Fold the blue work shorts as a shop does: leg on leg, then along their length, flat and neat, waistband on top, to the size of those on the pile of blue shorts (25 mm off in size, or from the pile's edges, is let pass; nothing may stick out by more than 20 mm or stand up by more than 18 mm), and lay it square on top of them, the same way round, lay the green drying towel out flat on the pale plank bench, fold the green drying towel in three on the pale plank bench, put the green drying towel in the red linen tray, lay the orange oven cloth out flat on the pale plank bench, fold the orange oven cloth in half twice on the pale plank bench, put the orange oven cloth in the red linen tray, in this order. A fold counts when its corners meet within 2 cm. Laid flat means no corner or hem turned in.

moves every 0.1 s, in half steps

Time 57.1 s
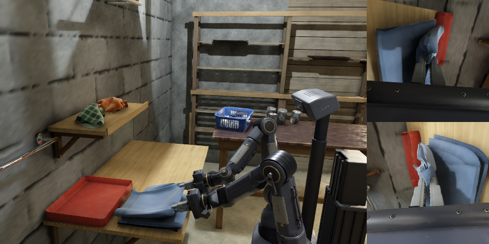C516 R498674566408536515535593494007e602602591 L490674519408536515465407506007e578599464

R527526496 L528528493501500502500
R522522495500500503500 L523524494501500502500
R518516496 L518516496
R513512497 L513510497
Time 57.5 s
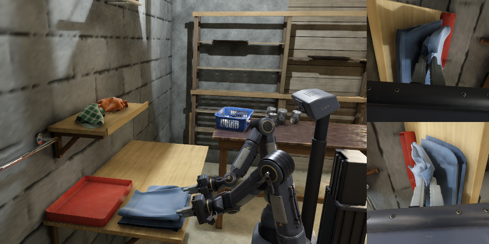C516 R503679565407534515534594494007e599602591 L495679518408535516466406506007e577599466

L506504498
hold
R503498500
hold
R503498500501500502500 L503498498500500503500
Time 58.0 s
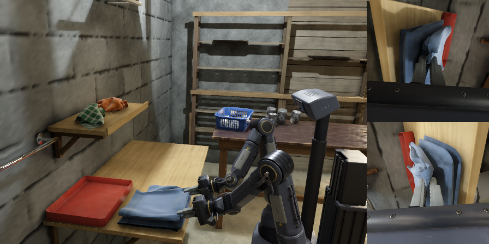C516 R504680565407534515534594494007e599602591 L496680518407535516466406506007e577599467

R503500498 L505500496
R505504496501500502500 L506504495500498503500
R508504494501500504500 L509504493501498504500
R509506493501498504500 L512506493501498504500
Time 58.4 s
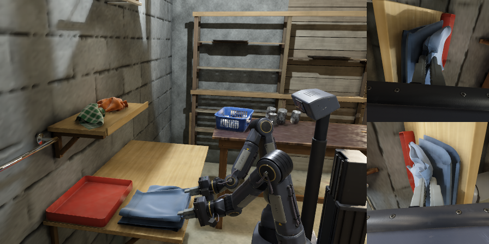C516 R504681565407533515533594495007e597603591 L497681517407533515468406506007e576599468

R511506491501498504500 L514506492501498504500
R509506493501498504500 L514506492501498504500
R508504494501500504500 L511504491501498504500
R506504495501500504500 L508504494
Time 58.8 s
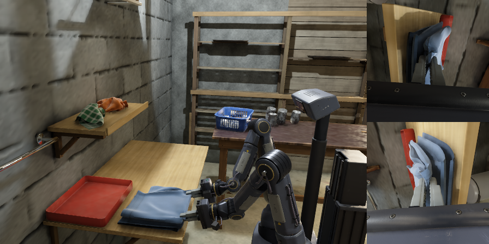C516 R506682563406530514530595496007e594603591 L499682516406530515471404505007e575600469

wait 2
L503500498
hold
R502498499500500500517 L503500498500500500517
R502496499 L503496498
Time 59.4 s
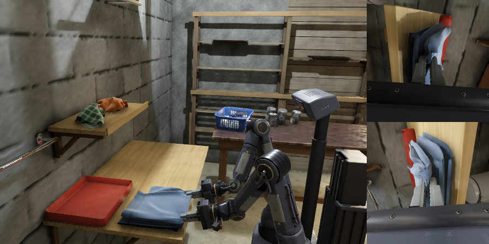C516 R507683563405529514529596496007e593604591 L500683516405529515471404505007e575600470

R502492499 L503494498
R502492499 L503498498
R502492499 L505502496
hold
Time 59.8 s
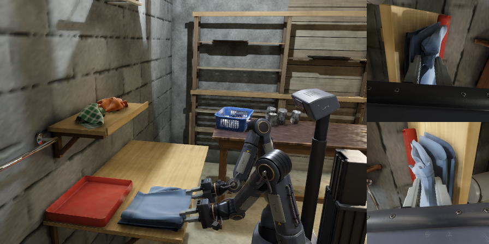C516 R507682563405529514529596496023e595603591 L499681516405528515472404504023e576600469

hold
hold
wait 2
R510498497 L515502496
R525498496 L526502494
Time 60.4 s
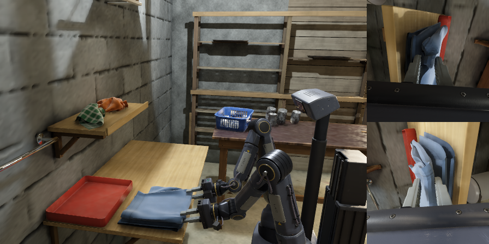C516 R508681563405529514529596496024e595603591 L501682515405529514471404505024e576599468

R538496493 L541498493
R545494492 L543492494
R542492492 L542492492
R536490494 L535490493
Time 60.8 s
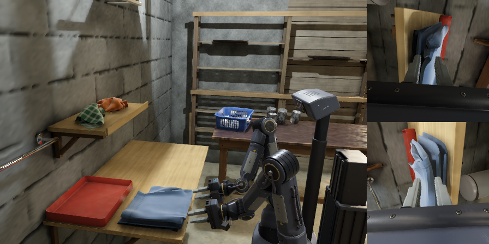C516 R516680561405529514529596496024e601602590 L509680514405529514471404504024e580598465

R526488497499500493500 L528488493499498496500
R523486500498502488500 L522484495498500488500
R519476505499502486500 L518478493499502486500
R519470508498502484500 L514470492498502484500
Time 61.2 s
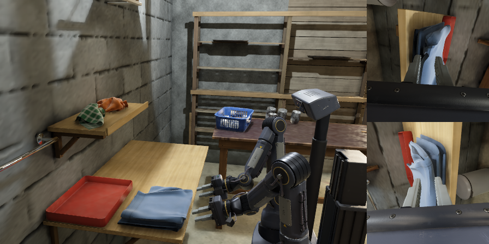C516 R520677562408537515536593495024e613600591 L513677512408536514464407505024e585597457

R517462512498500484500 L513462490498500484500
R514458514498500484500 L510456490498500484500
R510460515497502487500 L507460489498502488500
R506468511498502491500 L504468492498502491500
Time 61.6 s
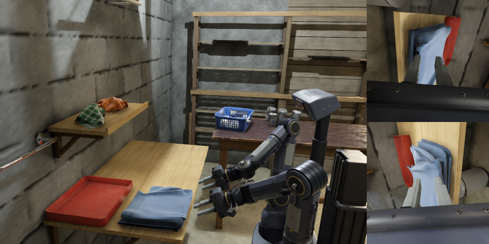C516 R523669565412546515545589492024e631602591 L515669511412545515455411507024e592598444

R504484505499500496500 L502484496
hold
hold
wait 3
R500500500 L500500500
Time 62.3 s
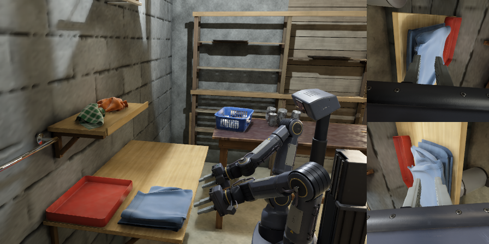C516 R523668565413547515546588492024e633602591 L515668510413547514454412508024e593599441

hold
hold
hold
R498498497499500496500 L495498497499500496500
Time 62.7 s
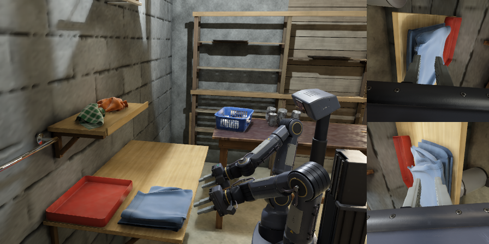C516 R523668565413547515546588492024e633602591 L515668510413547514454412508024e593598442

R491496492498498488500 L491496495498500488500
R482494484498496481500 L483494491498500481500
R477494477497496474500 L477494487496500475500
R472494474496496470500 L470494485494500469500
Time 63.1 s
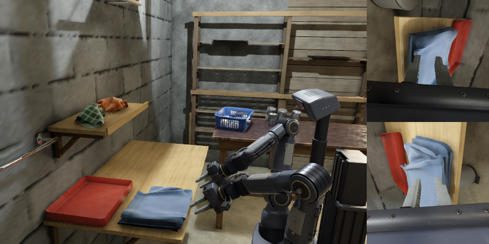C516 R519667562420559512559580492024e629602591 L511667508420559513442419510024e593599440

R469494471495494465500 L468494485494500464500
R468494469496494463500 L466494483494500464500
R468496469496494463500 L466496483494500464500
R467498468496494463500 L469498484493500462500
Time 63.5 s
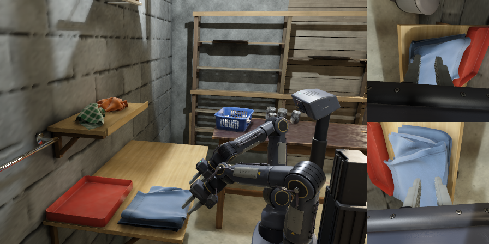C516 R512666556438578507578562492024e615600591 L503666505438578510423437512024e590599443

R468502469494492464507 L469502484493500462507
R468502469496492463500 L469504484494500464500
R466504471499492463515 L468504485494500464514
R466504471500492464500 L468504485494500464500e446506548
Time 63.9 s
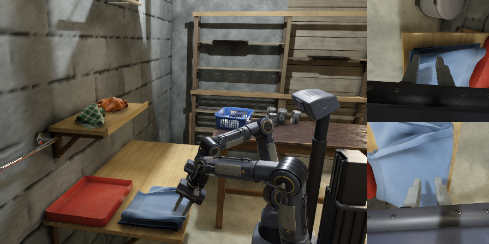C516 R504667550461592503592539496024e597602589 L496667502461592506409460515035e582599450

R468506472500492464523e399528486 L468506485494500464518
R466506471500492464500 L469506484494500464500
R466508473498492466519 L469508484494500467506
R467508475499492467500 L472508484495500468500
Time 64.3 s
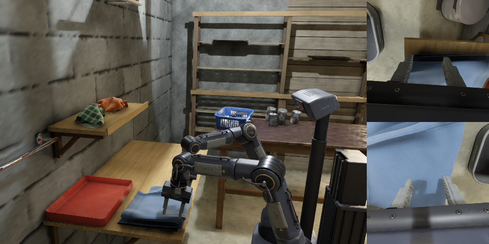C516 R497668545485599500599515501052e577608584 L490668499485599502402485516052e569602459

R473508478500494472503 L476508489495500471503
R480506485499496480500 L483506491495500478500
R487504490499496486500 L488504494499500486500
L495502494499500493500
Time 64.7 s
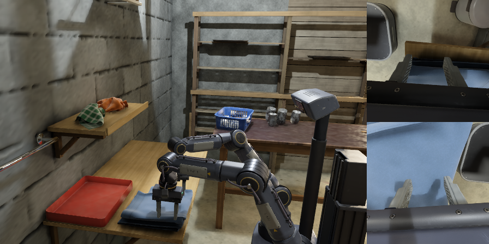C516 R493670542500600500600500505055e564615578 L486670497500600501401500516055e558607465

hold
R503498500500500500500
hold
hold
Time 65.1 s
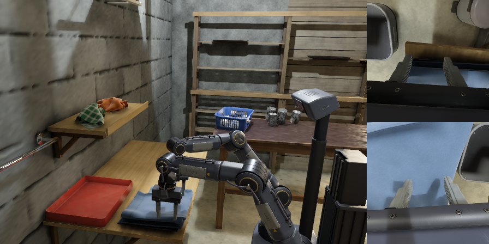C516 R493670542500600500600500505055e563616578 L486670497500600500401500516055e558607465

B501500500
B508497500
B520492500
B535485500
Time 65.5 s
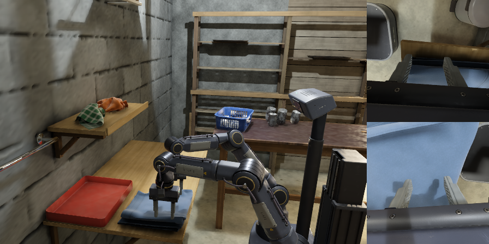C516 R489670544500600500600500505055e559616580 L481670499500600500401500516055e554607467

B547481500
B553478500
B556477499
B553478499
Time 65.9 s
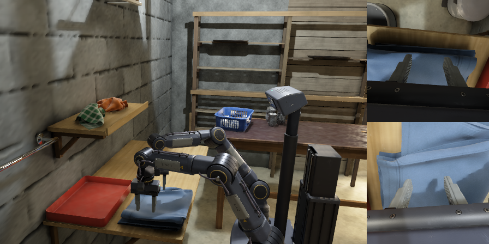C516 R468670557500600500600500504055e541616591 L461670512500600500401500517055e535607478

B546481499
B534486500
B520492500
hold
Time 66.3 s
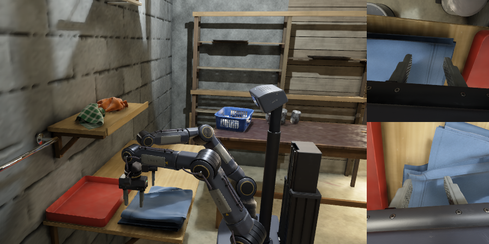C516 R457670564500600500600500504055e527616599 L450670519500600500401500517055e522607486

hold
hold
hold
hold
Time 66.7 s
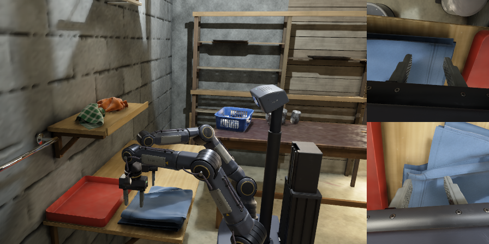C516 R457670563500600500600500505055e527616599 L450670519500600500401500517055e522607486

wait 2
R500502497 L500502500
R498506491 L497506500
R496512488500502500500 L495512497
R494518487500504500500 L493516498
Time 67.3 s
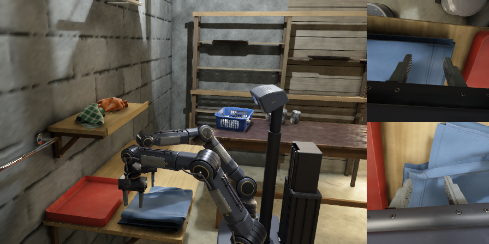C516 R456671562500600500600500504055e526617599 L449671518500600500401500517055e521608487

R494522487500504500500 L493522498
R496524488500504500500 L493526498
R499526496 L498528497
R502528503 L500528497
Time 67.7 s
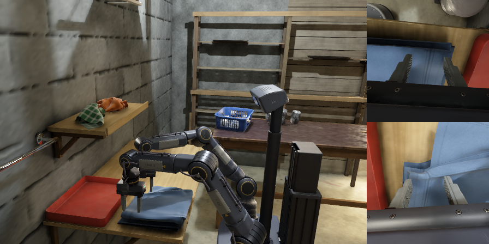C516 R455677560500600500600500501055e524618598 L447677518500600500401500517055e519609487

R504532512 L500530497
R505532516 L500532497
R505530519 L502530499
R504522515 L502522499
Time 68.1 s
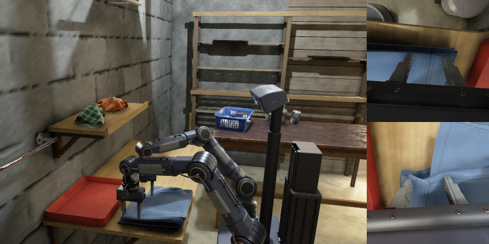C516 R456683562500600500600500501055e525618600 L447683517500600500401500517055e518609487

R503512510
hold
R502500506 L503498500
R502494506503498500500 L503490500
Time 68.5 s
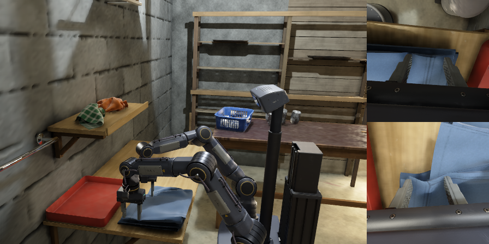C516 R456684563500600499600500501055e525618601 L447684517500600500401500517055e518610486

R504484505 L503482500
R506476501501496502500 L506474501
R506466498 L507464502
R504458499 L507458502
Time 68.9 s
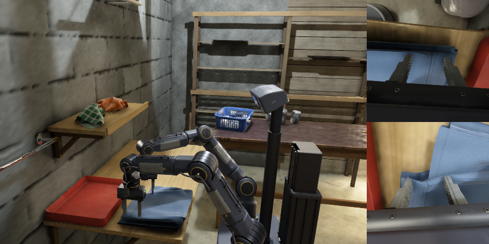C516 R457681564500600500600500503055e526617601 L448681518500600500401500517055e519609486

R504456499500498500500 L507458502
R504460499 L508460501
R504468499500498500500 L506468501
R504476499 L504476502
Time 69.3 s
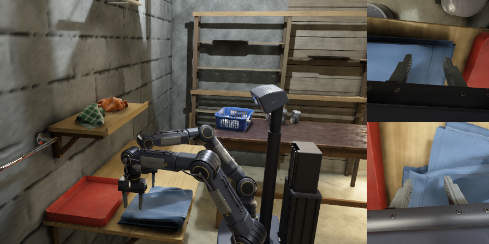C516 R457672564500600500600500504055e527616600 L449672518500600500401500516055e521608486

R503486500 L504486502
hold
hold
hold
R509500498 L507498499
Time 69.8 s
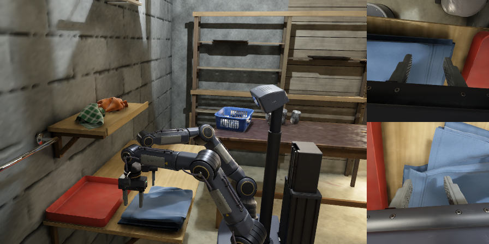C516 R457670564500600500600500504055e527616599 L449670518500600500401500517055e521608486

R516500498500498500503 L516498498500500500503
R525498496 L526498497
R530498496500496500505 L535500495500500500506
R536500494 L542500495
